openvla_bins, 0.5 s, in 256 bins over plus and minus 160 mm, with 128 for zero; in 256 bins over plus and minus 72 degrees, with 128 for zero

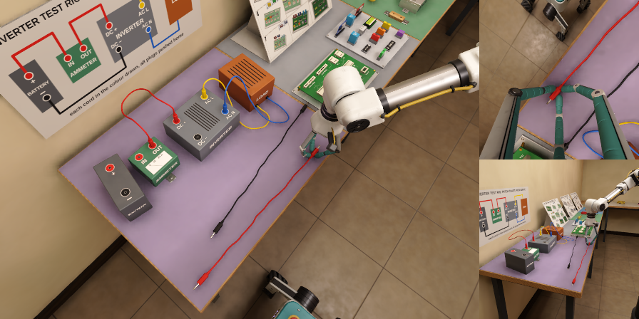R 221 -21 931, -3 47 88, -85 -47 22, 14, tips 0 -15 200, 10 6 200, -11 7 199. Base. Camera 819, 3 -47 -88

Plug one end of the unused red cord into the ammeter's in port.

127 122 118 128 128 128 1 128 133 126 122 123 125 132 124 126 128 128 128
